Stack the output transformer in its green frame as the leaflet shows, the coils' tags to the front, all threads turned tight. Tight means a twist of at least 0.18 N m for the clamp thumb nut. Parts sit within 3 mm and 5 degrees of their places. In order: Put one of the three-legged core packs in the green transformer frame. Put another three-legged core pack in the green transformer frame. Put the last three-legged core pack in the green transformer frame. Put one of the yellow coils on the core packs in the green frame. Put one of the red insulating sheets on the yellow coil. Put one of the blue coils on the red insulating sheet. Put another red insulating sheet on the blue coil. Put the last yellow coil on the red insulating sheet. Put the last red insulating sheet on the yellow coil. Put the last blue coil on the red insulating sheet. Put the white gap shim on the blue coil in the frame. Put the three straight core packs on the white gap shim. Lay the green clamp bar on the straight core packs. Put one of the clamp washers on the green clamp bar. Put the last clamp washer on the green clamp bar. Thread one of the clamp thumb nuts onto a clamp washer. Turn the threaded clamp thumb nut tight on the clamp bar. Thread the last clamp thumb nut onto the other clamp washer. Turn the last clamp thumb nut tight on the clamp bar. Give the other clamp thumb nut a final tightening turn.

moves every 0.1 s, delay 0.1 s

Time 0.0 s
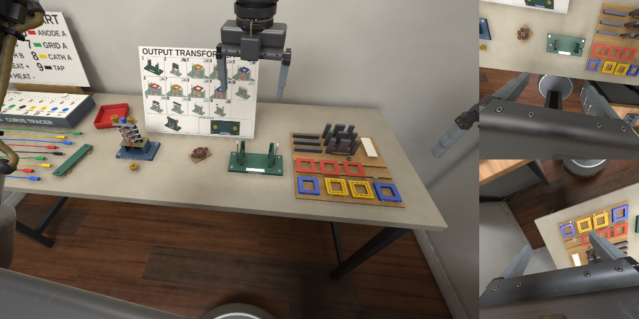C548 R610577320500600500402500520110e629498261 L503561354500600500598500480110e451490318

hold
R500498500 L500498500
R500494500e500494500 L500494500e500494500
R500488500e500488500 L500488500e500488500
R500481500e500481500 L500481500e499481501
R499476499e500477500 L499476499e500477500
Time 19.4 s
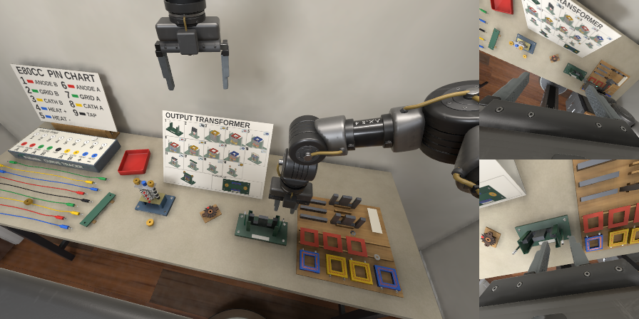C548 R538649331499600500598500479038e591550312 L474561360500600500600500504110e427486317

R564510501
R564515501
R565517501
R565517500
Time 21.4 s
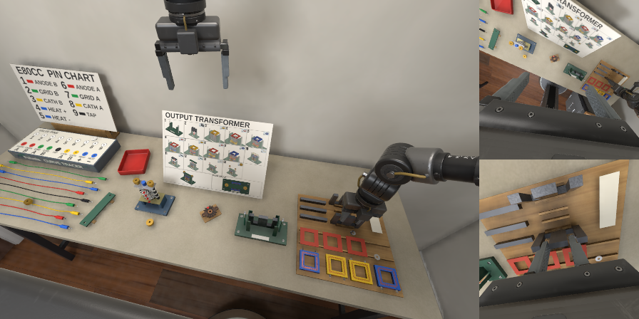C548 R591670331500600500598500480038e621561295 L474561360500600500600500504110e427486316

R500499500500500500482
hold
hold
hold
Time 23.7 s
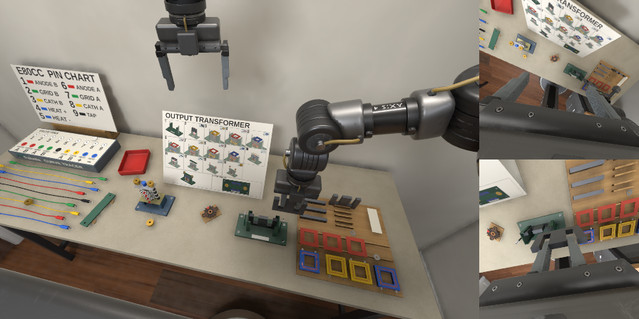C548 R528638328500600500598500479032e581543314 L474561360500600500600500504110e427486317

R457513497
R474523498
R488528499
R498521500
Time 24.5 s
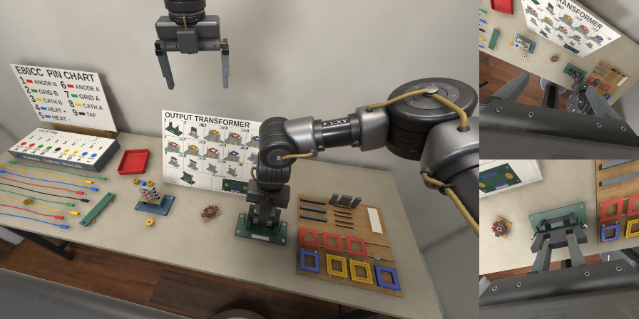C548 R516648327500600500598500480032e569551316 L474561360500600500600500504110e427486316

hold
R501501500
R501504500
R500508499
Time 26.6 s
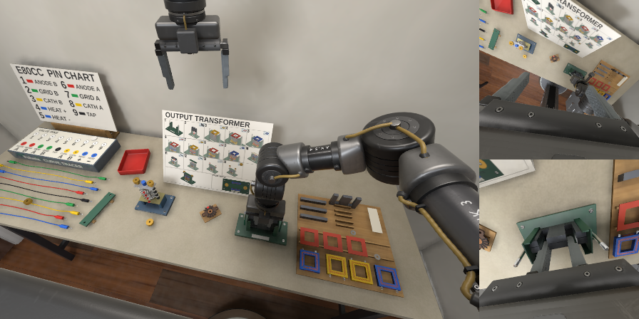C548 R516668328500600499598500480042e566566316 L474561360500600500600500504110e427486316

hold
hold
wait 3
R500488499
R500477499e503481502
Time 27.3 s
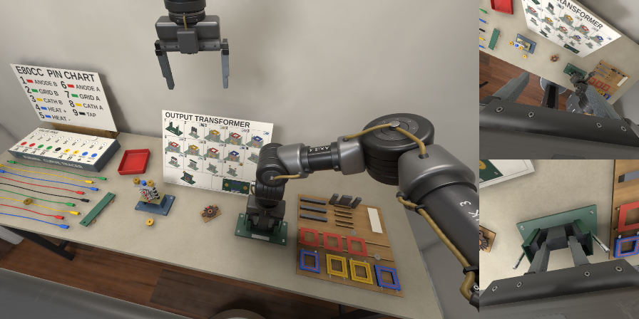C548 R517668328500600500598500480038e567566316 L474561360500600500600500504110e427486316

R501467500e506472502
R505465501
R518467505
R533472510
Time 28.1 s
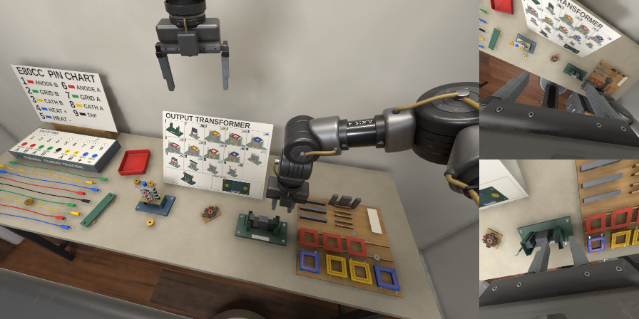C548 R536650334500600500598500480038e587551313 L474562360500600500600500504110e427486317

R558506517
R559510517
R559513517e531502488
R559515517
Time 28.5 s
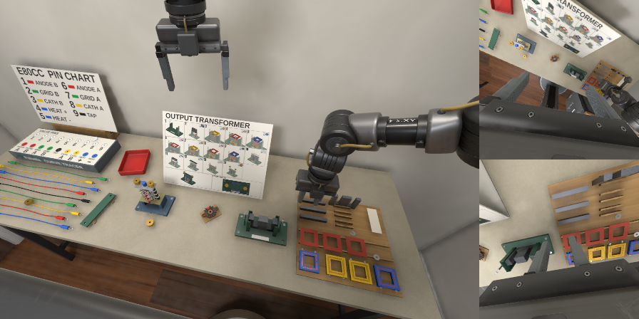C548 R558652340500600499598500480038e601551308 L474562360500600500600500504110e427486317

R559515517
R558515517
R556514517501500500500
R554514515
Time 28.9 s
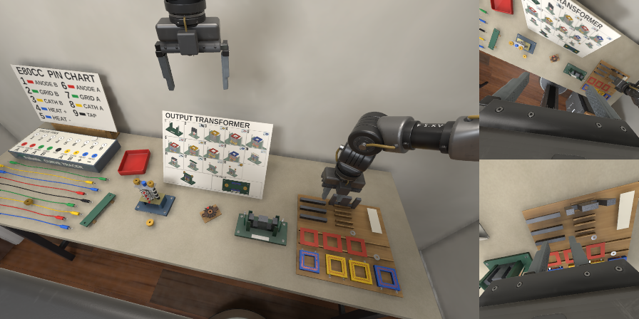C548 R581658347500600499598500480038e609554304 L474561360500600500600500504110e427486317

R541512512
R526510507
R510506503
R503502501
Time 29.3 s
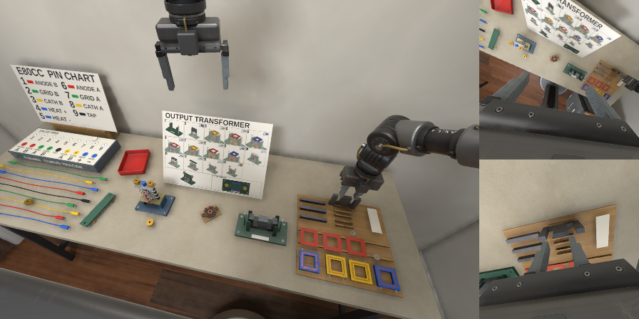C548 R595662351500600500598500480038e611557303 L474561360500600500600500504110e426486317

hold
R500499500
hold
R500501500
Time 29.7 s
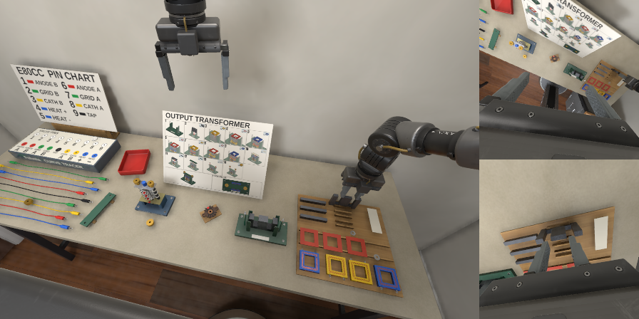C548 R596662351500600500598500480038e611557303 L474561360500600500600500504110e427486317

R500505500
R500512500
R500521500
R500522499
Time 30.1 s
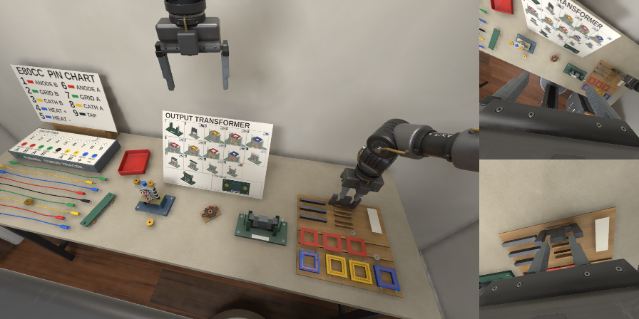C548 R596667351500600500598500480038e610560303 L474561360500600500600500504110e427486317

R500514499
hold
hold
R499499500500500500482
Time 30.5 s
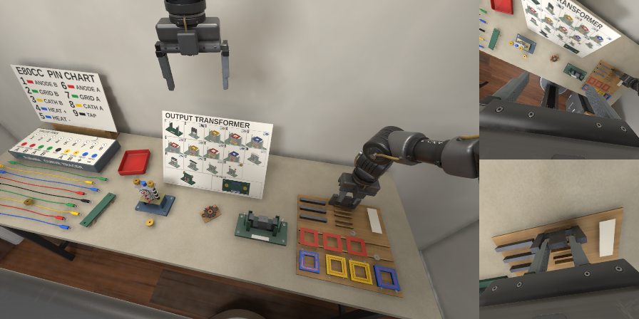C548 R596670351500600500598500480038e609563303 L474561360500600500600500504110e427486317

hold
hold
hold
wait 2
R500490500
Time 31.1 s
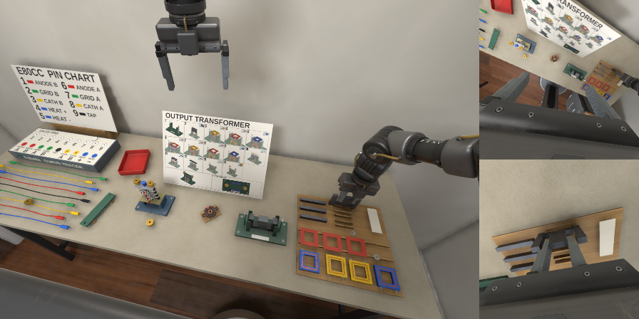C548 R595670351500600500598500480032e609563303 L474561360500600500600500504110e427486317

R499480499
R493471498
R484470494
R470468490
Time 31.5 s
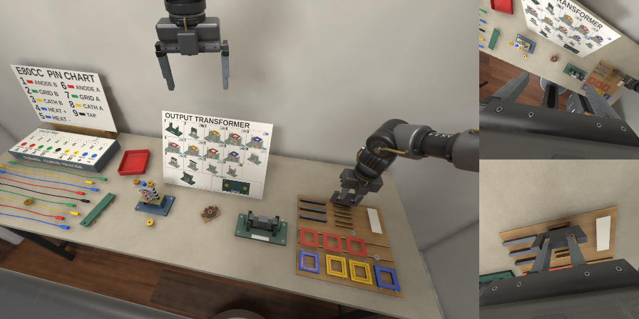C548 R593662350500600500598500480032e611557302 L474561360500600500600500504110e427486317

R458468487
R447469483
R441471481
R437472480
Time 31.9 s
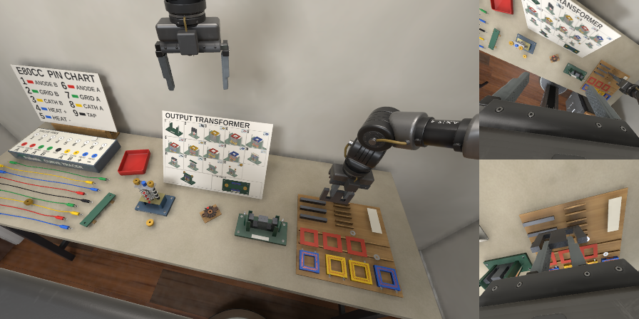C548 R575650344500600500598500480032e609549304 L474561360500600500600500504110e427486317

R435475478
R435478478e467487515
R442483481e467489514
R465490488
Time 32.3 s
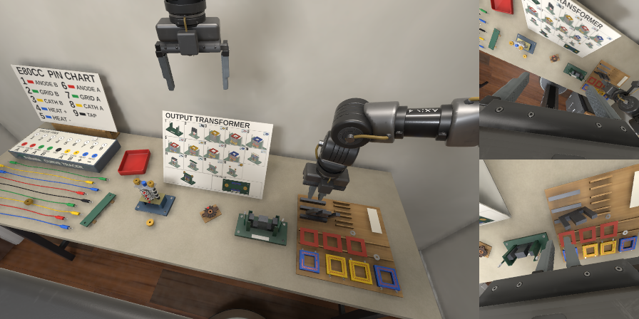C548 R551641337500600500598500480020e598545309 L474561360500600500600500504110e427486317

hold
hold
R502501500
R503505500503500499518
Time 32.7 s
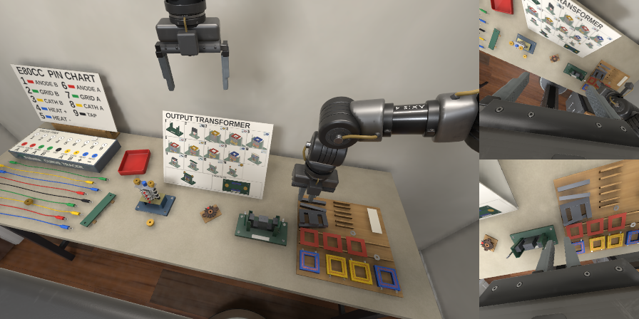C548 R547641336500600500598500480020e595544310 L474561360500600500600500504110e427486317

R506512500509499497500
R511522500517498495500
R517531501524498494500
R520536501528498493500
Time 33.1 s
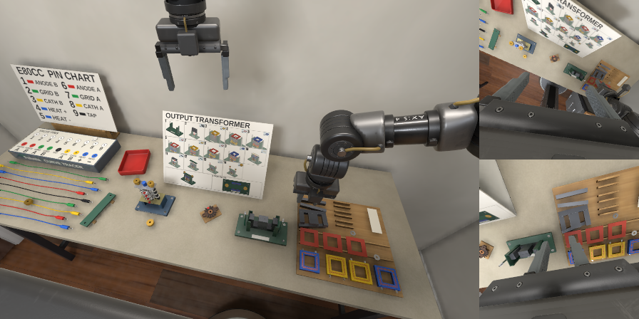C548 R552648336506598519598498481038e598549309 L474561360500600500600500504110e427486317

R522537501530498493500
R521536501531498493500
R520536500531498494500e511559487
R517533499529498494500
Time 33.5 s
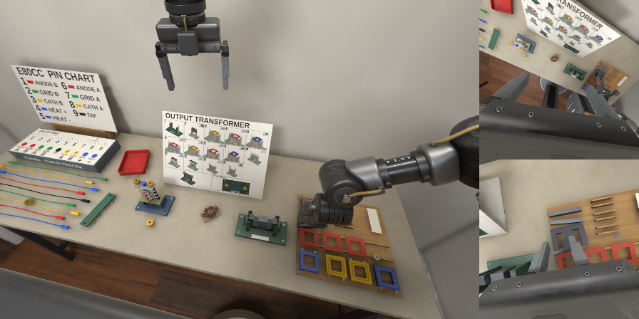C548 R559662336513582555598496483038e600566307 L474561360500600500600500504110e427486317

R516527498524499495500
R512517499517499496500
R506507500
R501502501
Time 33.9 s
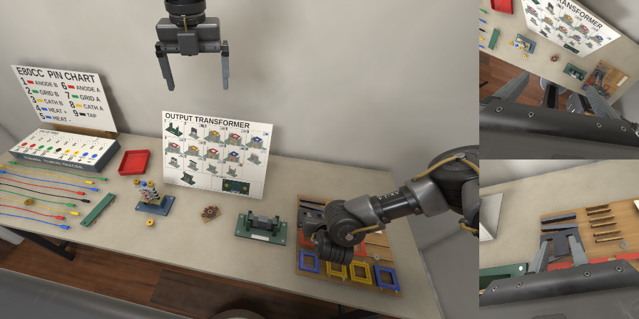C548 R563670336516566573598495483038e599575306 L474561360500600500600500504110e426486317

R500500501
hold
R501501500
R501505504501500501500
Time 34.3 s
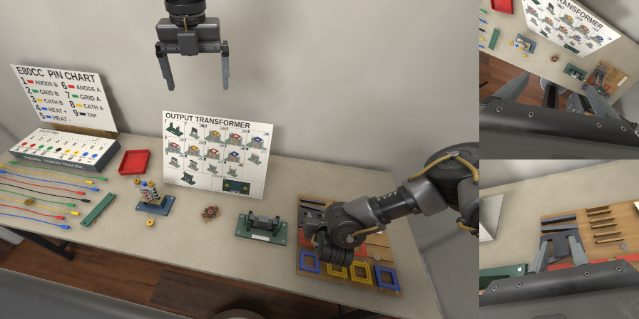C548 R564670336516566573598495483038e599575306 L474561360500600500600500504110e427486317

R500511508e486496506
R499516508501500500500e487502505
R500518503e492509501
R500513500e495507500
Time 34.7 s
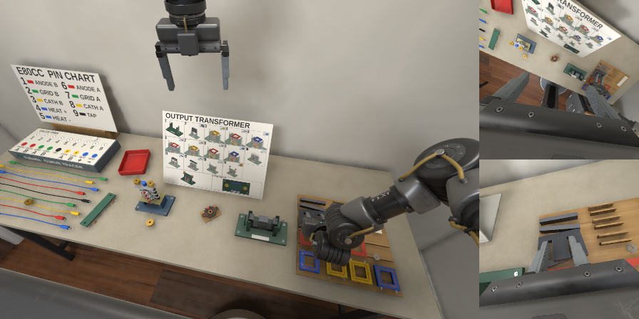C548 R564675338516565574598496483038e594575308 L474561360500600500600500504110e427486317

hold
hold
R500500500500500500482
hold
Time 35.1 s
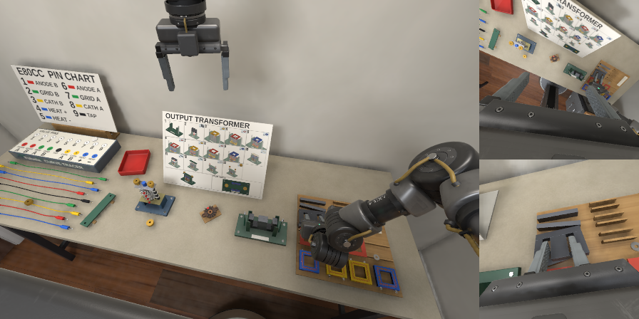C548 R564677338516565574598496483038e594576308 L474562360500600500600500504110e427486317

hold
hold
hold
hold
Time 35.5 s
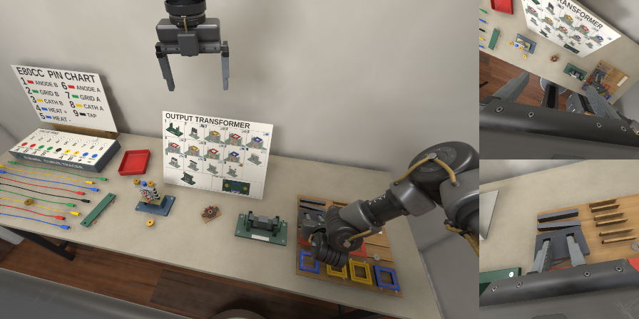C548 R564677338516565574598496483032e594576308 L474562360500600500600500504110e427486317

hold
R500493499
R499485498
R498472498499499498500
R496463496499497497500
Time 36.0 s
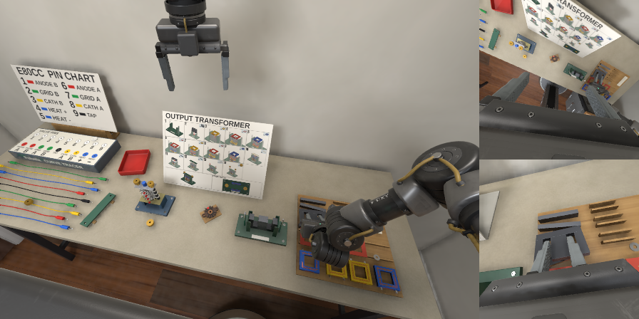C548 R564674338516566574598496483032e599576305 L474562360500600500600500504110e427486317

R496468497499496496500
R496480498500495496500
R497489500499496496500
R496491500499496496500
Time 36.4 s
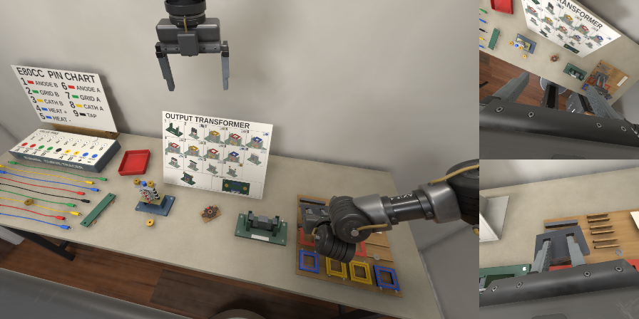C548 R562664337515566573599490489032e607579300 L474561360500600500600500504110e426486317

R497493499499496496500
R497492499499496496500
R497492498499496496500
R497492499499497496500
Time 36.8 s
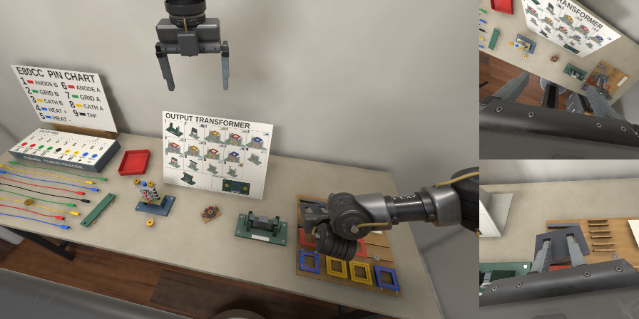C548 R561661337515567573599485494032e609584297 L474562360500600500600500504110e427486317

R493492499499496496500e499530488
R484492499499495497500e502550473
R488491499499495497500e506566454
R502491499500497495500e507570441
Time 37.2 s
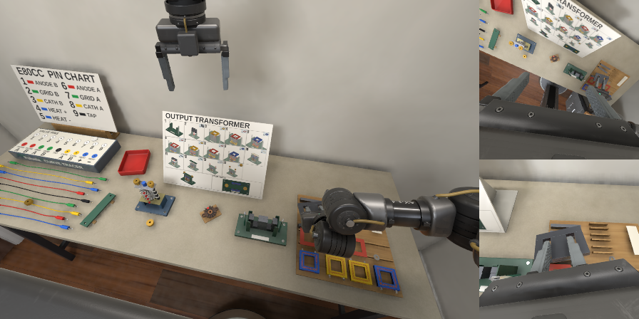C548 R557658336513569572598481501032e610601287 L474562360500600500600500504110e427486317

R506490499500497495500e499561445
R504490499500497495500e489552452
R499490499499495494500e477550454
R496488498498492491500e462554450
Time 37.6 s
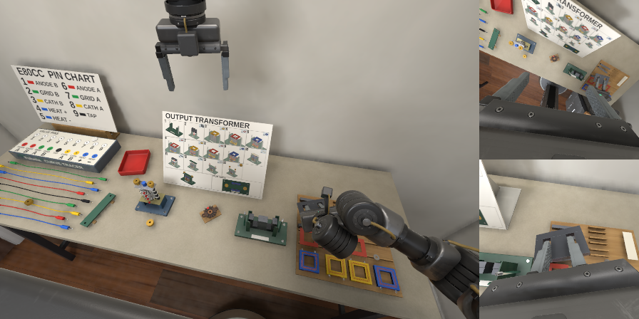C548 R558655337514569571597475506032e606622267 L474562360500600500600500504110e426486317

R493486497497489489500e449551451
R492484496496488487500e444542458
R491483496496487487500e444531468
R490483496496487487500e444522478
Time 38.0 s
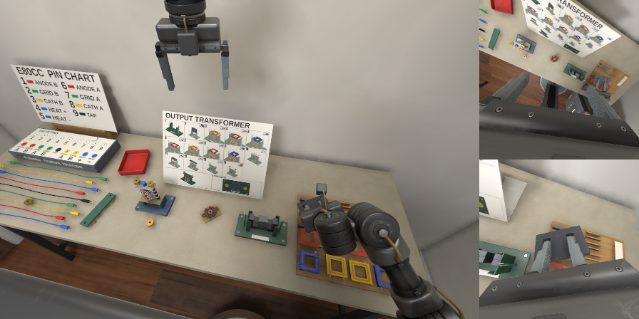C548 R556651336514571569590461521032e586639250 L474561360500600500600500504110e427486317

R487483497495484485500e439516485
R481482496492478480500e430511490
R476480494491473476500e421504496
R479483494493477480500e435499501
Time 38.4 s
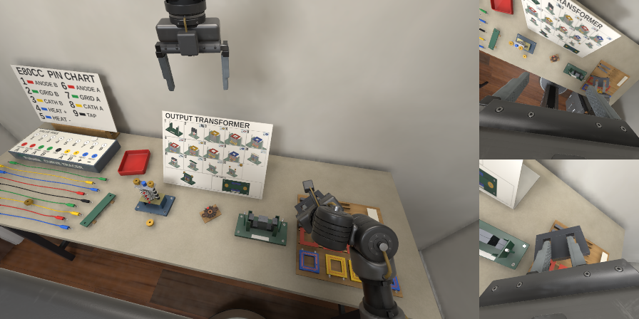C548 R551645334514574566572447545032e560644246 L474562360500600500600500504110e427486317

R488489497497487489500
hold
hold
hold
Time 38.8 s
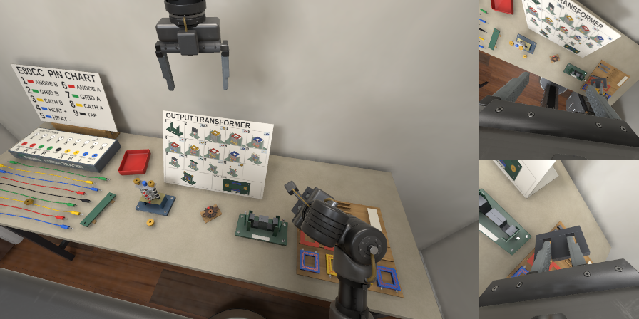C548 R547642333514575564555440558032e551643246 L474561360500600500600500504110e427486317

hold
hold
hold
R499496500501500500500
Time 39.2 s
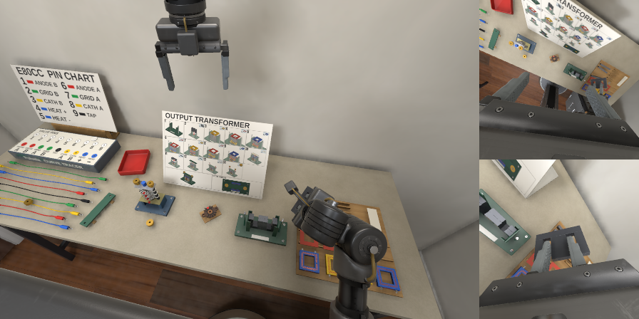C548 R547642333513575564555440558032e551643246 L474561360500600500600500504110e427486317

R498484503507501502500e515501502
R495468506514501505500e527500506
R491451509522499506500e547497515
R486444511527495504500e566488530
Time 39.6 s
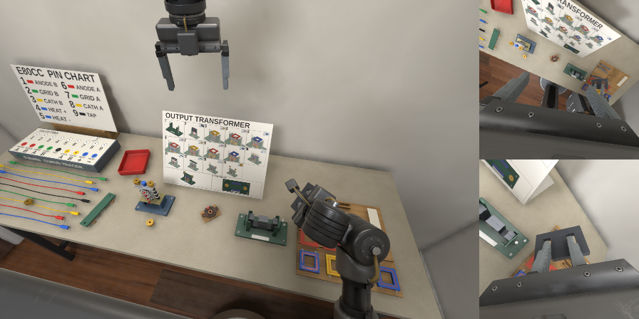C548 R546634335511568573558436550032e560643249 L474561360500600500600500504110e427486317

R483455509524489497500e577478541
R482473507517484489500e574469546
R482496504508481482500e562464542
R482510502503479476500e553461540
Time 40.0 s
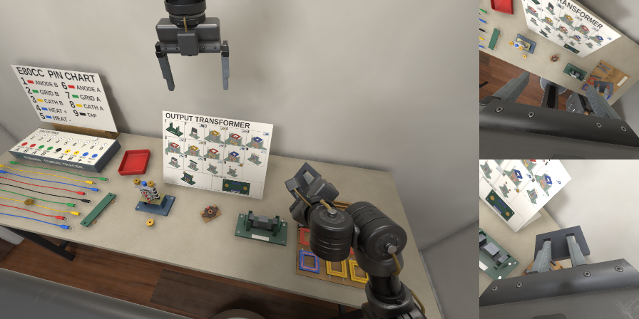C548 R539619338502545589547421539032e586633264 L474561360500600500600500504110e427486317

R483522500498477473500e544459537
R485527499495476471500e536459535
R486530499493475473500e528456534
R487529499492475475500e522455535
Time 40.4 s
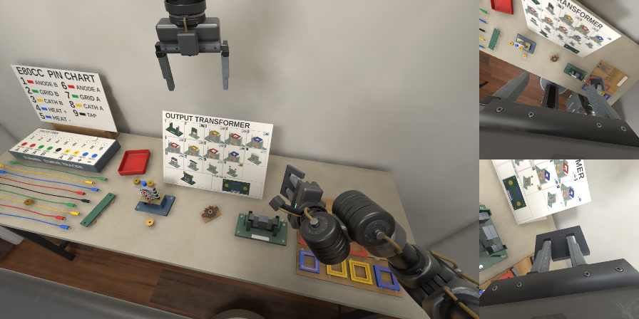C548 R533628338492548587504413549032e601617278 L474561360500600500600500504110e427486317

R487525499491475478500e515450537
R489520498491477480500e510451534
R490513498491479484500e504451532
R490508497491482486500e499455531
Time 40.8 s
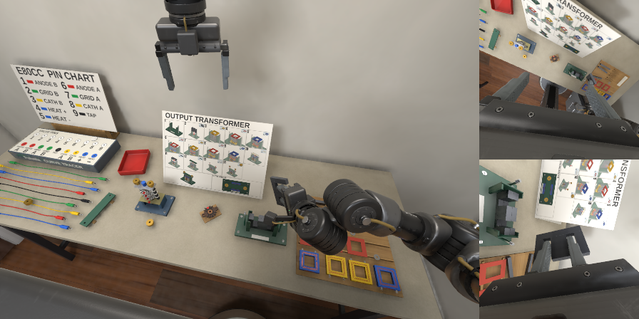C548 R528637337481562576464424554032e605599291 L474561360500600500600500504110e427486317

R490501497491484489500e492454531
R490497496492486489500e485453531
R490495495492488488500e476453532
R489495493493488485500e467448533
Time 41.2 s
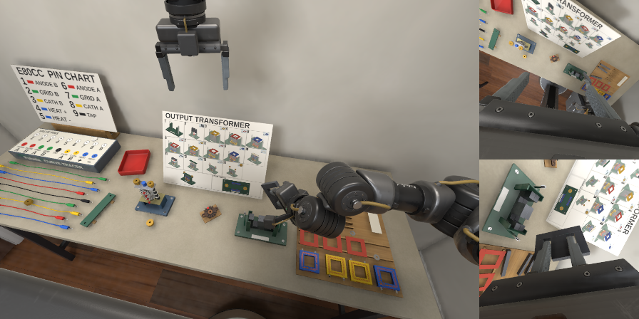C548 R524638336477574564442437552032e600582303 L474561360500600500600500504110e427486317

R488497489493487481500e452441533
R488501486493485475500e439436533
R486509482492480469500e422435527
R486516480492477466500e410440517
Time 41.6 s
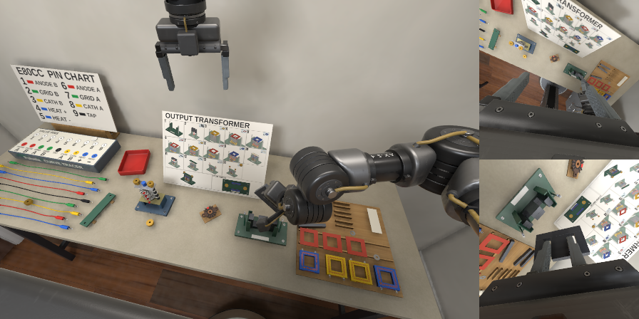C548 R520638332488585552419461544032e578559315 L474561360500600500600500504110e427486317

R488521482492478470500e417458508
R492523487494483478500e437476500
R496521493496490488500e465495498
R500518496e484505499
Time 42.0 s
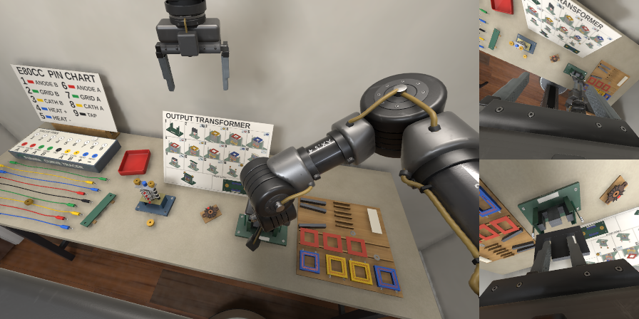C548 R516647326508590543403498523032e554549316 L474562360500600500600500504110e428487317

R501510499e497507500
hold
R499500499
hold
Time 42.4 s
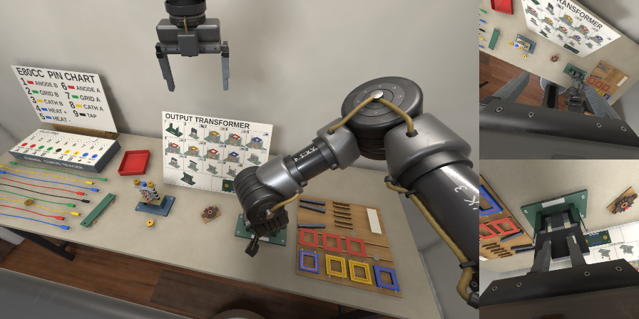C548 R516652326509590542402500521032e552551316 L474562360500600500600500504110e426487317

hold
hold
R501502500
R501505500
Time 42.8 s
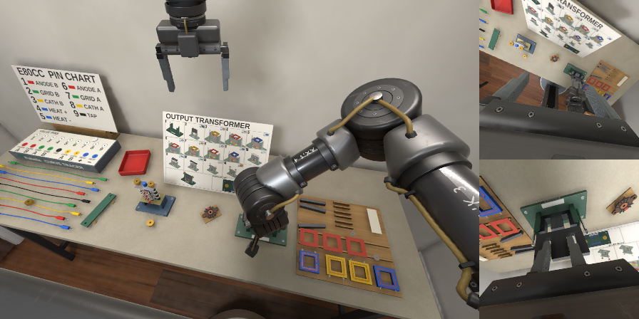C548 R516652325509590542402500521032e553552316 L474562360500600500600500504110e427487317

R500510499
R500512499
R499513499
R500511500
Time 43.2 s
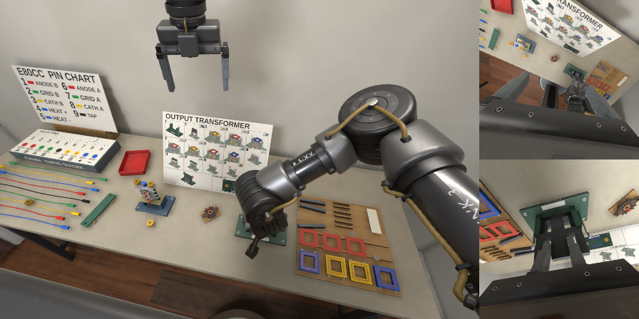C548 R516656325509590542402500521032e552556316 L474562360500600500600500504110e427487317

R500506499
hold
hold
hold
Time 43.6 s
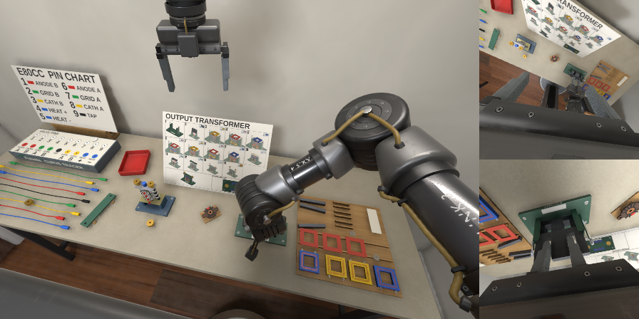C548 R516659325509590542402500521032e552557316 L474562360500600500600500504110e427487317

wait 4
R500506499
R500514499
R500521499
R500523499
